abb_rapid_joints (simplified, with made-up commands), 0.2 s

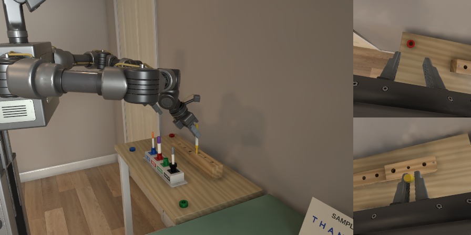R joints 86 22 -93 89 -62 -31 -44, 676 -118 181, 56 13 -82, 22 -98 0, 11. L joints 84 50 -93 106 -67 -37 -31, 609 352 163, 55 10 -83, 17 -99 0, 45. Torso joints 784. Base. Camera 325 -1184 582, 23 93 -28, 97 -25 -2
T_ROB_R: MoveAbsJ [85.8,22.3,-92.7,88.8,-62.0,-31.2,-43.8], v10, fine, tool0;
T_ROB_R: g_MoveTo 11.1;
T_ROB_L: MoveAbsJ [83.7,50.0,-93.0,106.0,-66.9,-36.7,-30.8], v10, fine, tool0;
T_ROB_L: g_MoveTo 45.0;
Set_torso [784.1];
Set_base [0.0,0.0,0.0];

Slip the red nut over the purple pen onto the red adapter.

T_ROB_R: MoveAbsJ [85.3,22.6,-92.2,99.1,-66.4,-34.5,-36.8], v300, fine, tool0;
T_ROB_R: g_MoveTo 8.4;
T_ROB_L: MoveAbsJ [79.6,47.7,-93.5,96.6,-58.0,-36.4,-40.5], v300, fine, tool0;
Set_base [0.1,0.0,0.0];
